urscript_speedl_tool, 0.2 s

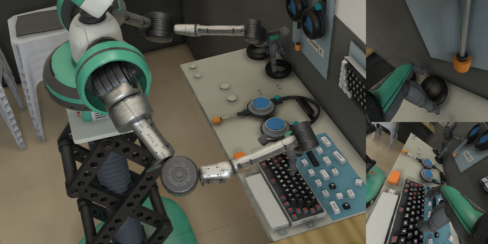R 213 1162 1109, -1 100 0, 5 0 100, 68, tips 15 5 124, 24 89 126, 6 88 125, -10 40 66, -22 39 60. L 244 1193 1651, 24 97 -7, -35 2 -94, 96, tips 15 11 124, 23 -102 126, 6 -104 125, -10 -40 66, -22 -39 59. Base. Camera 1249, -6 66 75, 100 9 0

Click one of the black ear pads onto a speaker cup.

speedl(in_tool([-0.001, 0.000, 0.002, 0.00, 0.00, 0.00]), a=5) # right
rq_move(75) # right
set_thumb([0.000, 0.000, 0.000]) # right
set_index([0.000, 0.000, 0.000]) # right
set_middle([0.000, 0.000, 0.000]) # right
set_ring([0.000, 0.000, 0.000]) # right
set_little([0.000, 0.000, 0.000]) # right
speedl(in_tool([-0.005, -0.006, 0.022, 0.01, 0.02, -0.13]), a=5) # left
rq_move(0) # left
set_thumb([0.000, 0.000, 0.000]) # left
set_index([0.000, 0.000, 0.000]) # left
set_middle([0.000, 0.000, 0.000]) # left
set_ring([0.000, 0.000, 0.000]) # left
set_little([0.000, 0.000, 0.000]) # left
set_base([0.000, 0.000, 0.00])
